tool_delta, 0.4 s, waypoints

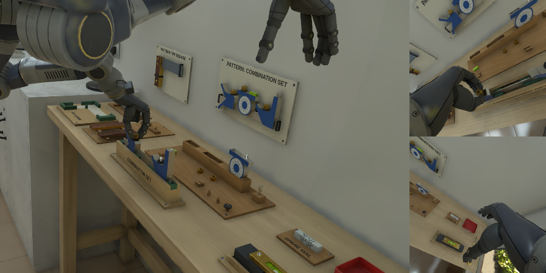R 151 92 680, 0 100 0, 83 0 56, 96, tips 15 -12 123, 21 106 124, 4 106 125, -13 107 122, -28 104 102. L -155 432 1130, 0 100 0, -74 0 -68, 11, tips 16 -36 124, 23 -61 125, 7 -61 124, -10 -41 62, -21 -39 56. Base. Camera 534, 4 34 94, 99 -12 0

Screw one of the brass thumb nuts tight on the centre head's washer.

R501500500500500500500 L498501501499499582489t500492498i499504499m499505498r500499496l500499497 B500500500
